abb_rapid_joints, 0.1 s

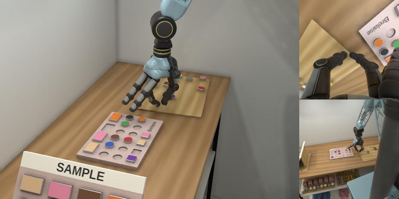R joints 20 40 13 115 -21 27 -25, 637 -93 56, -1 -1 -100, 83 56 -1, 5, tips 0 -18 176, 30 125 157, 0 11 178, -30 123 158. Torso joints 533. Camera 584 1146 694, 7 -89 -46, -100 -9 3
MoveAbsJ [19.7,40.1,13.3,115.4,-20.6,26.9,-24.9], vmax, fine, tool0;
g_MoveTo 5.3;
Set_thumb [0.0,-17.7,175.6];
Set_index [30.3,124.8,157.0];
Set_middle [0.0,10.9,178.0];
Set_ring [-30.3,123.1,158.5];
Set_torso [532.9];

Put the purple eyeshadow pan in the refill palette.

g_MoveTo 0.0;
Set_thumb [0.0,-14.1,175.7];
Set_index [30.3,125.1,156.7];
Set_middle [0.0,7.4,178.1];
Set_ring [-30.3,124.5,157.3];
